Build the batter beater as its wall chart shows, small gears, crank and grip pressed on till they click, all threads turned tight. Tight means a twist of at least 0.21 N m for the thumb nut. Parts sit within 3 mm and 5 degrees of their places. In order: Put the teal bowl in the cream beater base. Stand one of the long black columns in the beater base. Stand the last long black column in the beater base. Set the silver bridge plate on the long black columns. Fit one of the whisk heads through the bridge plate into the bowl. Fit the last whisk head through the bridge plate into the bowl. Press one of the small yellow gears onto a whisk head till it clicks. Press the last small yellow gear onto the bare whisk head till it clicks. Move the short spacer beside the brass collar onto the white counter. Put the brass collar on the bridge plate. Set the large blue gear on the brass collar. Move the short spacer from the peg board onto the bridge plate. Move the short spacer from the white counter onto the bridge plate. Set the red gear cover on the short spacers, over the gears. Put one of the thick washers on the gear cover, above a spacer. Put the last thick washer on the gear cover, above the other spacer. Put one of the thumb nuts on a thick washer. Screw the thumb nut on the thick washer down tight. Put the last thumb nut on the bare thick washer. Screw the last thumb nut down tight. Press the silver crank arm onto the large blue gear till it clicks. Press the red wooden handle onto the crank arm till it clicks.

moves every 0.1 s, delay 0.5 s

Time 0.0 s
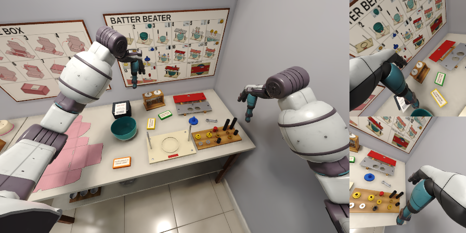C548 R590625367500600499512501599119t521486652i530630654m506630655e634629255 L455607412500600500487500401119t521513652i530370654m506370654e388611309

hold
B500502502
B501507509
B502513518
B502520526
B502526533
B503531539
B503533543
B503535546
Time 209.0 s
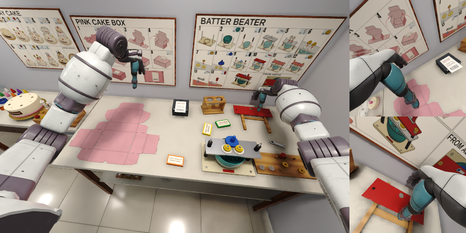C548 R652674429499600499517501599103t521496654i534619655m510620655e620608295 L455607412500600500487500401119t521513652i530370654m506370654e388611309

hold
hold
hold
hold
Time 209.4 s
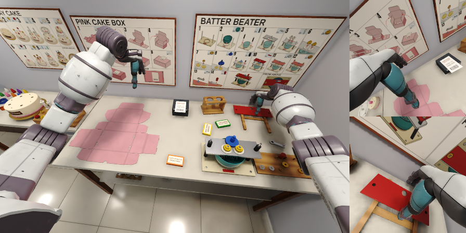C548 R652680429500600500517501599103t521496654i534619655m510620655e618608296 L455607412500600500487500401119t521513652i530370654m506370654e388611309

hold
R500508500
R499515500499500499500
R499519500
R499516501
R500512500
R500508500
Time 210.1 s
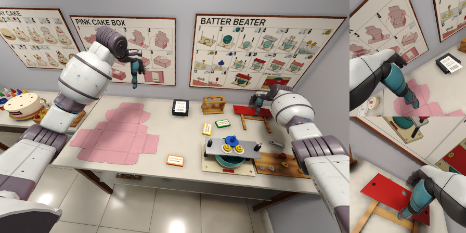C548 R652680429500600500517500599103t521496654i534619655m510620655e618608296 L455607412500600500487500401119t521513652i530370654m506370654e388611309

R501504500
R500502500
hold
Ri500499500m500499500
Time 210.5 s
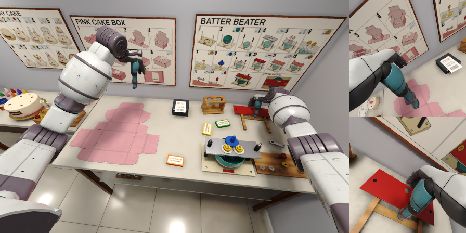C548 R652688429501600499517501599103t521496654i534619655m510620655e615608299 L455607412500600500487500401119t521513652i530370654m506370654e388611309

Rt500504500i500496500m500495500
Ri500496500
Ri500496500m500495500
Rt500503500i500496500m500495500
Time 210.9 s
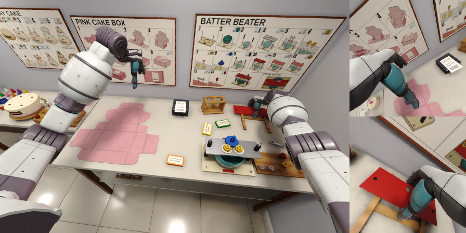C548 R652689429501600499517501599103t521496654i534619655m510620655e614608299 L455607412500600500487500401119t521513652i530370654m506370654e388611309

Rt500504500i500495500m500495500
Ri500496500m500495500
Rt500504500i500495500m499500500
Rt500499500i500495500m500501500
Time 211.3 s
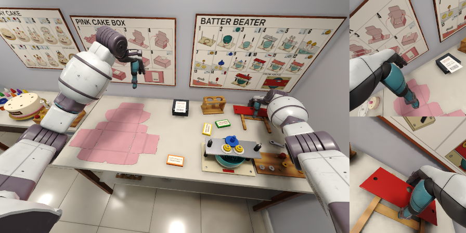C548 R652689429501600499517501599095t521499654i534615655m509615655e614608299 L455607412500600500487500401119t521513652i530370654m506370654e388611309

Rt500504500i500498500m500497499
Rt501516501i499494500m500491499
Rt502529499i499489500m500486498
Rt502532499i499486500m499486498
Rt502532498i499485500m499485498
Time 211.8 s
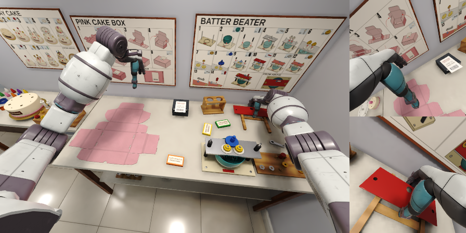C548 R652689429501600498517501599088t521502653i534610655m509611655e614608299 L455607412500600500487500401119t521513652i530370654m506370654e388611309

Rt501532498i499484499m499484498
hold
hold
R500491499
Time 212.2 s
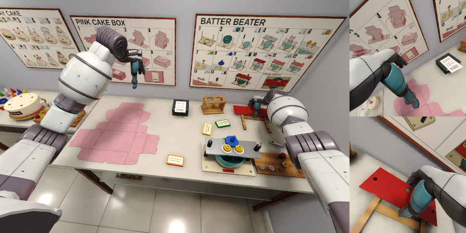C548 R652689429501600498517502599084t521504653i534608655m509609654e614607300 L455607412500600500487500401119t521513652i530370654m506370654e388611309

R498482497
R493476489
R484474479
R476476469500499500500
R471475463
R469476460500499501500
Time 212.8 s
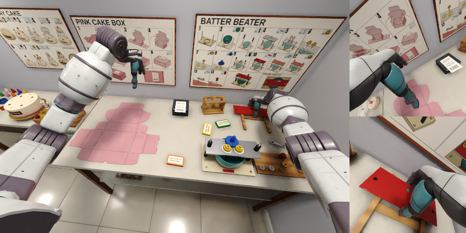C548 R652687428501600498517501599084t521504653i534608654m509608654e617609296 L455607411500600500487500401119t521513652i530370654m506370654e388611309

R468477460e522512458
R468478460499499502500
R468477460
R468478460499499501500
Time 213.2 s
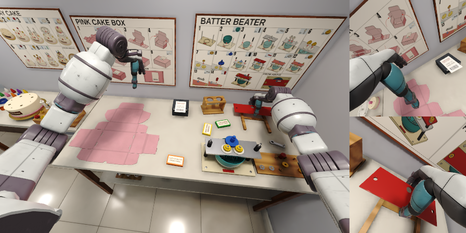C548 R644677419502600499516500599084t521504653i534608654m509608654e627620278 L455607412500600500487500401119t521513652i530370654m506370654e388611309

R468477461499499501500
R469476461499499501500
R468476461
R469477461499499501500
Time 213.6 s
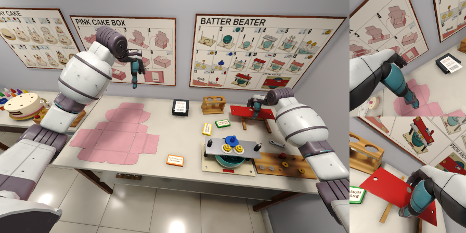C548 R630667402502600500516499599084t521504653i534608654m509608654e635625261 L455607412500600500487500401119t521513652i530370654m506370654e388611309

R468477461
R468477461498499501500
R468477461498499501500
R469477461499499501500
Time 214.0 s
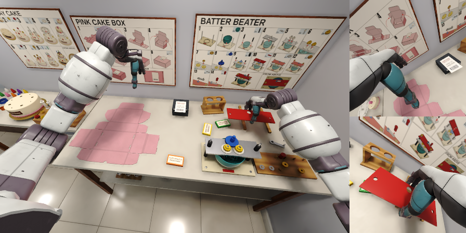C548 R617657385502600501515499599084t521504653i534608654m509608654e640626249 L455607412500600500487500401119t521513652i530370654m506370654e388611309

R468477461e508496488
R468477461499499501500e506496491
R468477461
R468480461499499500500
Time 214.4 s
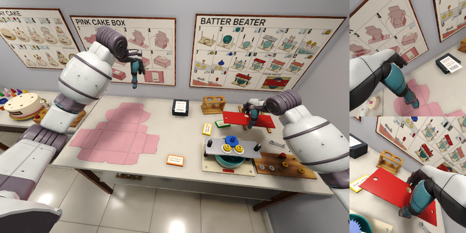C548 R603647369501600501513499599084t521504653i534608654m509608654e643626240 L455607412500600500487500401119t521513652i530370654m506370654e388611309

R470488462
R477503471
R485517482
R493522492499499501500
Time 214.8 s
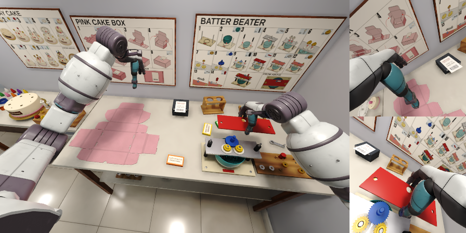C548 R590638352500600501512499599084t521504653i534608654m509608654e645625235 L455607412500600500487500401119t521513652i530370654m506370654e388611309

R498518498499499501500
R500512501
R500508500
R500504500
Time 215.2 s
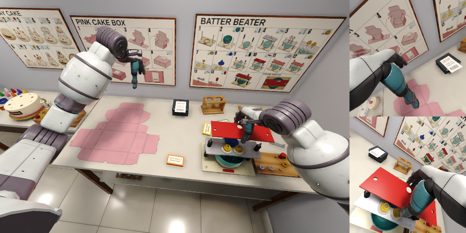C548 R579636338501600501512499599084t521504653i534608654m509608654e645627231 L455607412500600500487500401119t521513652i530370654m506370654e388611309

R500501500
hold
hold
hold
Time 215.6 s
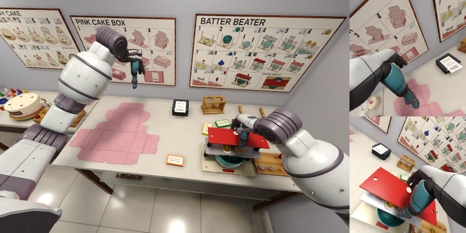C548 R577643337500600500511500599084t521504653i534608654m509608654e644629227 L455607412500600500487500401119t521513652i530370654m506370654e388611309

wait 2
R500503499499500499500
R501507499
R501509499499500499500
R500508499499500499500
R500506500
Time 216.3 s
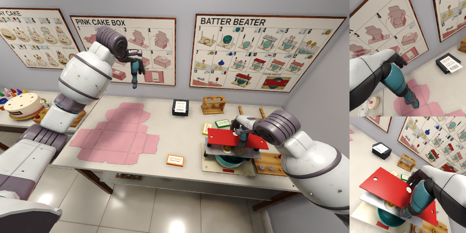C548 R577643337500600500511500599084t521504653i534608654m509608654e644629227 L455607412500600500487500401119t521513652i530370654m506370654e388611309

R500505500t500532498i499485500m500485498
hold
hold
hold
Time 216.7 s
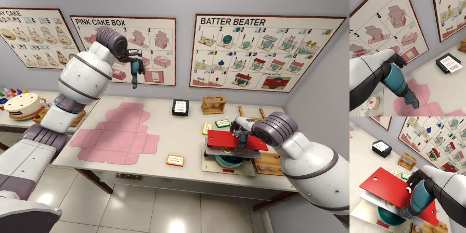C548 R577647336501600498511502599084t521504653i534608654m509608654e643629227 L455607412500600500487500401119t521513652i530370654m506370654e388611309

R500503500
R500507500
R500508500
R500507500
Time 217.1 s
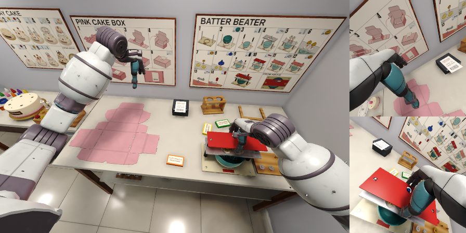C548 R577648336502600498511502599084t520504653i534608655m509608654e643630226 L455607412500600500487500401119t521513652i530370654m506370654e388611309

R500506500
R500505500t501524500i499488500m500488499
R500503500t500508500i500496500m500496500
Rt500499500i500501500m500501500
